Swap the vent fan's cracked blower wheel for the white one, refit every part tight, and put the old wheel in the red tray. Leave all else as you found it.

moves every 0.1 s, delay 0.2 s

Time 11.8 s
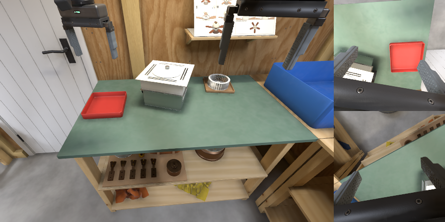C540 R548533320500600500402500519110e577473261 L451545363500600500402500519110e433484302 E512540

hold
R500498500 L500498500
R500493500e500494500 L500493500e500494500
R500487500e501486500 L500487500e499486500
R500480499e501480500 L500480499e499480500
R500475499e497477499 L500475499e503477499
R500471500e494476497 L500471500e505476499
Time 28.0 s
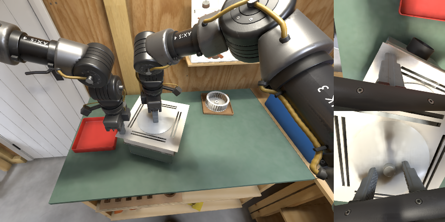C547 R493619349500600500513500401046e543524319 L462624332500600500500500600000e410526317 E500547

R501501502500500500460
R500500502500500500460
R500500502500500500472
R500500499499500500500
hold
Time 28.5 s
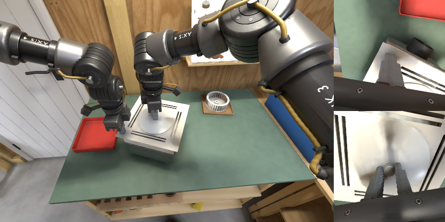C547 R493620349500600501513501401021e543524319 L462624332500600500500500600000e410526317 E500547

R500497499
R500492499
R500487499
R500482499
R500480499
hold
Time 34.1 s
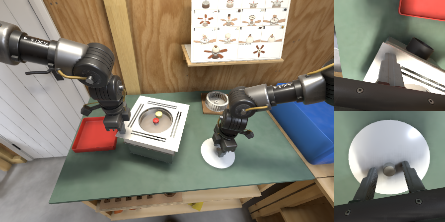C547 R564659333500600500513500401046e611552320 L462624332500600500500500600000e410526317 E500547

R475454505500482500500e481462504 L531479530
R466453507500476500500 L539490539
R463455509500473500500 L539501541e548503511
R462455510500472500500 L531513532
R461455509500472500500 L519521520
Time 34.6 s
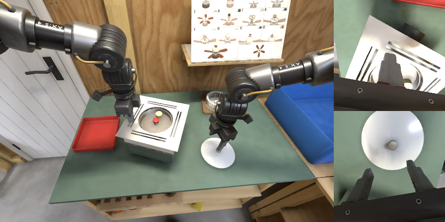C547 R555640335500600500534500406062e605538321 L473616343500600499500501600000e422522319 E500547

R459458508500471500500 L508517508
R454461509500469500500
R449470511500465500500e450476499
R448482511500463500500
R458500509500470500500
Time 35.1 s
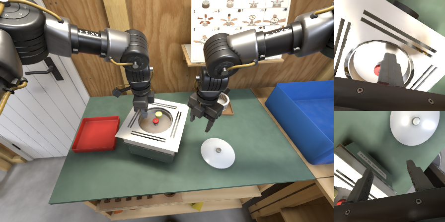C547 R532617340500600500579500439062e582520321 L482622352500600499500501600000e434528322 E500547

R472514506500480500500
R487515503500490500500
hold
L501500500
hold
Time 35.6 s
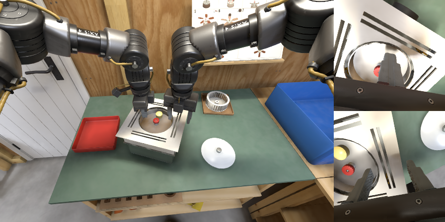C547 R517618343500600500596500474062e569520321 L482622352500600500500500600000e434527322 E500547

hold
hold
hold
R501500499
L500500500
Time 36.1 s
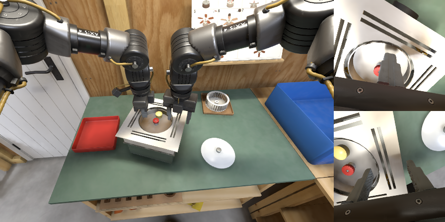C547 R517618343500600500596500474062e568521322 L482622352500600500500500600000e434527322 E500547

hold
hold
R500511500 L500507501
R501520500 L500514501
R501521500 L500518501
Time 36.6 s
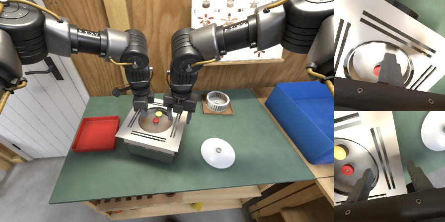C547 R517618343500600500596500474062e569521322 L482622352500600500500500600000e434527322 E500547

R501514501 L500518500
R500507500 L500517500
L500516499
L500513499
L501509499
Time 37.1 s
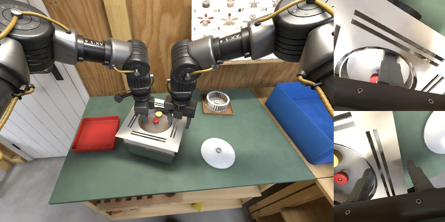C547 R517625343500600500596500474062e568526323 L482630352500600499500501600000e435533324 E500547

R500500500500500500460 L501509499500500500500
R500501501500500500460
R500501502500500500460
R500500502500500500460
R501500501500500500460
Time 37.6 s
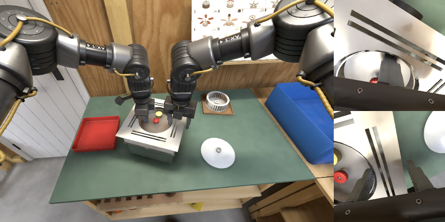C547 R517625343500600500596500474060e568526324 L482632353500600501500499600000e435535325 E500547

R501500501500500500490
R501498501500500500490
R501494501500500500490
R501490501
R501487501
R500492501
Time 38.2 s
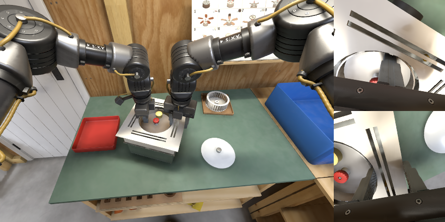C547 R517624343500600500596500474049e568526324 L482632353500600500500500600000e435535325 E500547

R500495502
hold
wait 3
R500501501500500501500
R500501502
hold
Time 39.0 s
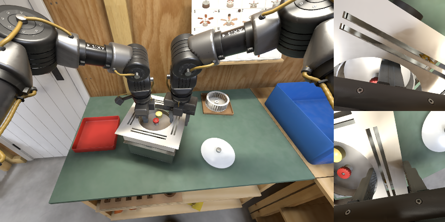C547 R517621343501600500596500474049e569523323 L482632353500600501500499600000e435535325 E500547

hold
R500500502
hold
hold
L501498499
L501487499
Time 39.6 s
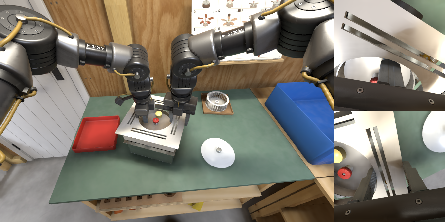C547 R517621343500600500596500474049e569523323 L482632353500600501500499600000e435535325 E500547

R500500501500500501500 L501474500e499479495
R500499499 L500465500e499473493
L499463499
L497467498
L485477497
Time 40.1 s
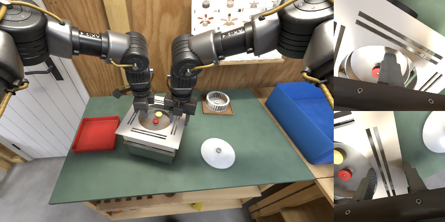C547 R517622343500600500596500474049e569524323 L482622352500600500500500600000e434528322 E500547

L470487495
L456491493
L448490492e454489486
L445489491e453490483
L445489490e453491480
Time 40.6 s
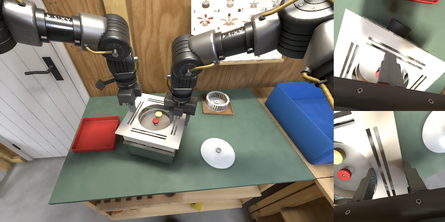C547 R517622343500600500596500474049e569524323 L466612349500600500500500600000e419520317 E500547

L445493490e454494479
R500497500 L448497491
R500485500 L458507493
R501472499 L473515495
R509461498e511471488 L487514497
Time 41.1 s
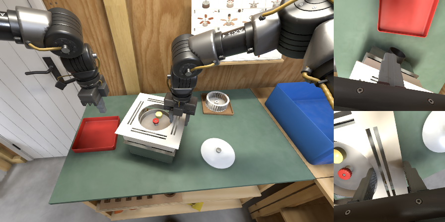C547 R517620343500600500596500474049e569522322 L440610345500600500500500600000e397518307 E500547

R520458495
R536468491
R549483488
R556495486
R557499487
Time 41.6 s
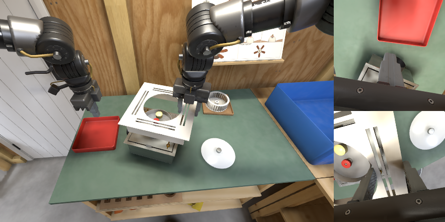C547 R527604341500600500597500474049e578511317 L437614344500600500500500600000e395520307 E500547

R557500486e551497482
R557501486e550498479
R556506485e549503479
R554513486
R551522487
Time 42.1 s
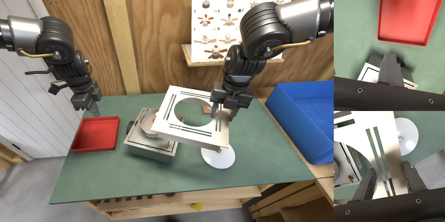C547 R556604334500600500597500474049e604509310 L437613344500600500500500600000e395520306 E500547

R547530488e543529486
R543537489e539537489
R537542491e531538492
R528547493e525541496
R519550495e518545500
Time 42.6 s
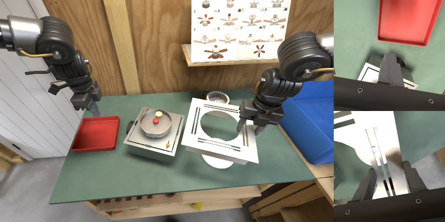C547 R580618328500600500596500474049e627520302 L437613344500600500500500600000e394520306 E500547

R511547497e509542504
R505538499e502529505
R501521499e501515502
hold
hold
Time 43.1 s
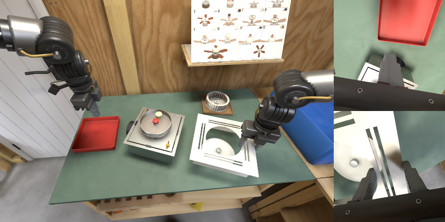C547 R587641326500600500596500474049e634539303 L437613344500600500500500600000e394520306 E500547

hold
hold
hold
hold
R499498499
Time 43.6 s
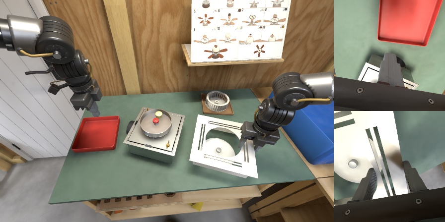C547 R588641326500600500596500474049e634541303 L437613344500600500500500600000e394520306 E500547

hold
hold
hold
R500507500e502510500
R499515500e502521501
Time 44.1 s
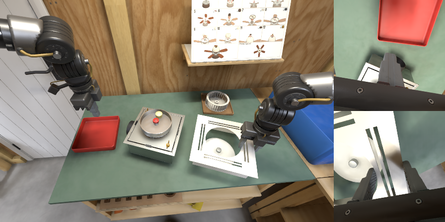C547 R587641326500600500596500474049e634540303 L437613344500600500500500600000e394520306 E500547

R500520499
R500520500
R500514500
R499509499500500500513
hold
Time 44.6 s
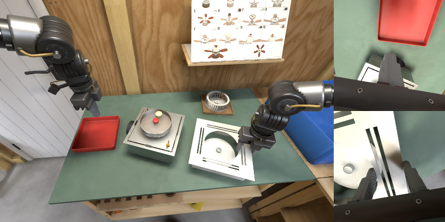C547 R587649326500600500596500473049e634548304 L437613344500600500500500600000e394520306 E500547

hold
hold
R500498500 L502500501500502500537
R497487500500499500500 L512503507500511500500
R490474500500499500475 L523506514500523500500
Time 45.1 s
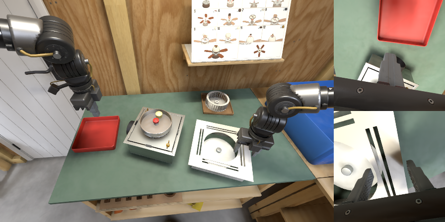C547 R587650326500600500596500474062e634549304 L437613344500600500500500600000e394520306 E500547

R474469501500497500500 L535508521500534500500e538500520
R458471501500495500500 L541510526500541500500e547500521
R446475501500494500500 L544511528500545500500e552501520
R442479501500494500500 L544512528500545500500e550510519
R441482500499493500500 L544511528501545500500e549514517
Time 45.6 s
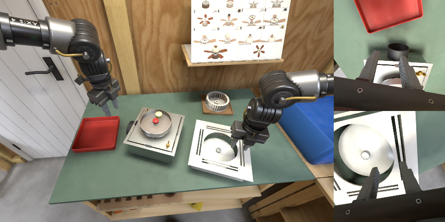C547 R572637326500600500598500479037e624541311 L453618355500600499555501583037e413521316 E500547

R442483500499493500500 L544512527501545499500e550517515
R442483501500493500500 L543514526500544500500e550521512
R442482501500494501500 L540518524500541500500e549525510
R441483500500494501500 L530522518501530500500e537527508
R441482501500494500500 L518524511501518499500
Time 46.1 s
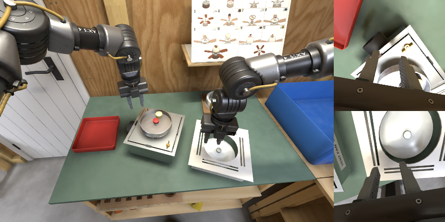C547 R543628326500600500600500491037e598534322 L475624369499600499598501522037e439530323 E500547

R441483501500493500500 L507516505501508499500
R441485500500493500500 L501506501501503500500
R444496500500494500500 L499500500
R452508500500495501500e453506501
R470522500500496501500e468514502
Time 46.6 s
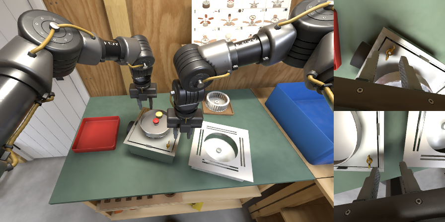C547 R514622326501600500600499502037e571530325 L480631372500600500600500505037e446537325 E500547

R488528501
R499521501
R502509500
hold
hold
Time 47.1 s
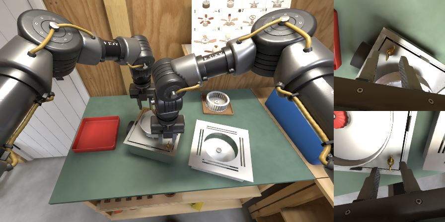C547 R506631326500600499600500506037e561536325 L480631372500600500600500505037e445537325 E500547

hold
R500510499 L500510500
R501520499 L500520499
R501521499 L501521499
R500513500 L501514500
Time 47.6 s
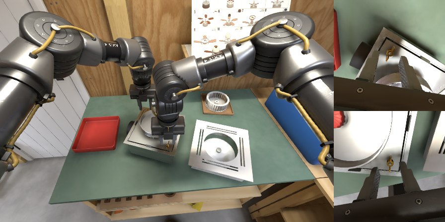C547 R506635326500600500600500505037e561539326 L480635372500600500600500505037e446539326 E500547

R499506500
R500502499 L500501499
R500500499
R500500500500500500463 L500500500500500500463
hold
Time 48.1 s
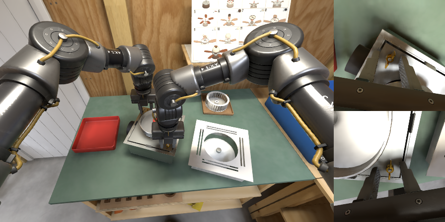C547 R506639326500600500600500505037e561542327 L480638372500600500600500505037e446542326 E500547

R500500500
hold
hold
hold
R499499499500497500500 L499499499500496500500
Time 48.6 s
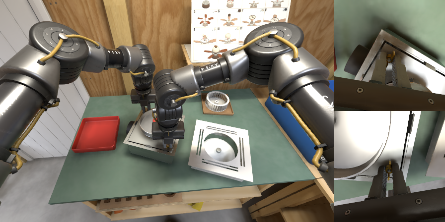C547 R506639326500600500600500505012e561542327 L480639372500600500600500505012e446542326 E500547

R499499499500478500500 L499499499500477500500
R499499499500456500500 L499499500500457500500
R499499499500444500500 L499499500500444500500
R499499499500441501500e493485496 L499499500500441499500
R499499499500441501500 L499499500500441499500
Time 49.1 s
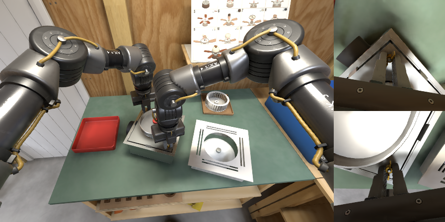C547 R506639326500600500590500543012e560540326 L480639371499600500590500543012e445544326 E500547

R498499499500441501500 L499499499500442500500e497509501
R498500499500441501500 L499499499500441500500e500504500
R498500498500441501500 L499500499500441500500e500501500
R498500498500441500500 L499500499500441500500e500498500
R498500498500445500500 L499500499500445500500
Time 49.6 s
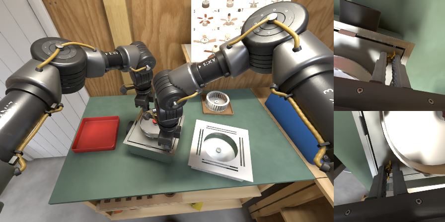C547 R506639326500600500510500599012e556534324 L480639371500600500510500599012e443550326 E500547

R498500498500464500500 L499500499500465500500e500501500
R498500498500485500525 L498500499500485500525
hold
hold
hold
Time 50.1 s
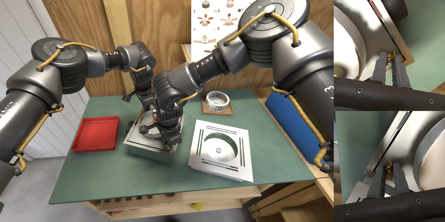C547 R506639326500600500450500587023e554529323 L480638372500600500450500586012e443550326 E500547

hold
hold
hold
hold
hold
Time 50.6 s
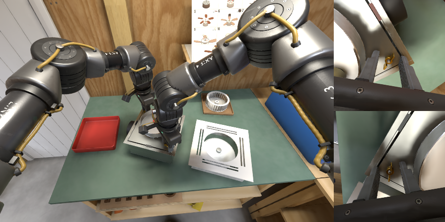C547 R506638326500600500450500587037e554529323 L480639371500600500450500587037e443550326 E500547

R501496499 L501495501
R501492498 L502492504
R494493490 L508493512
R489497480 L512498519
R495500475 L506500523
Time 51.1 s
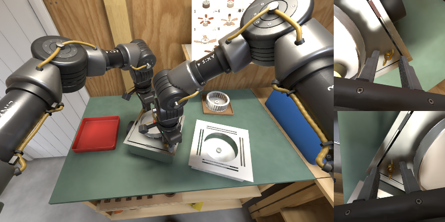C547 R506637326500600500450500587037e555528323 L480637373500600500450500587037e444549326 E500547

R507500478 L494500522
R519500486 L481499514
R526500497 L473499503
R526500511 L472500490
R521500520 L478500481
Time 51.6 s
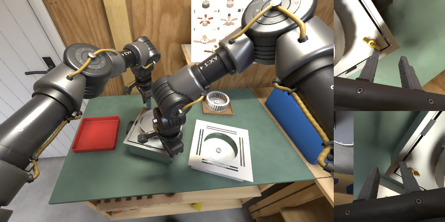C547 R508636316500600500450500587037e554527322 L478636382500600500450500587037e457552325 E500547

R507499524 L492499476
R494499523500500500500 L507498477e479488499
R482499514e483501498 L520499485e504490500
R474499503 L527499495e524494499
R473499489 L527499509e537503499
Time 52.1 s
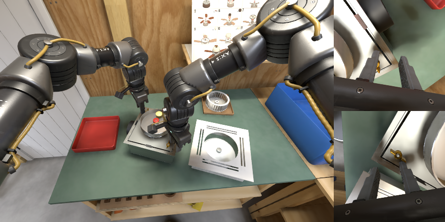C547 R512636326500600500450500587037e560527323 L475636372500600500450499587037e440546326 E500547

R478500479 L522500519
R492500476 L508500524
R506500477 L495500523
R519500486 L481499514
R527500496 L473499504
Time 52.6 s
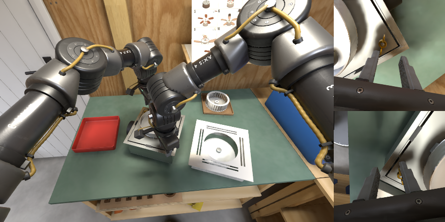C547 R505636318500600500450500587037e553527322 L482636380500600499450501587037e458551325 E500547

R527500511 L472500490
R520500520 L478500480
R507499524 L491499475
R494499523 L506498477
R482499514 L520499486
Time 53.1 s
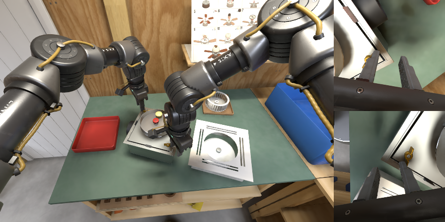C547 R515636321500600500450500587037e562526323 L472636377500600500450500587037e444548326 E500547

R474500503 L528499496
R473500489 L528500510
R478500480e479498496 L522500519
R492499475 L507500524
R506499477 L494499522
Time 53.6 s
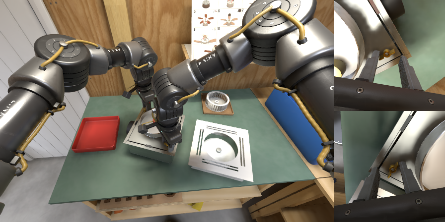C547 R505636324500600500450500587037e555528323 L482636375500600500450500587037e446548326 E500547

R519500486 L482499514
R527500497 L474500504
R527500511 L473500491
R521500520 L478500481
R507499524 L491499475e458489501
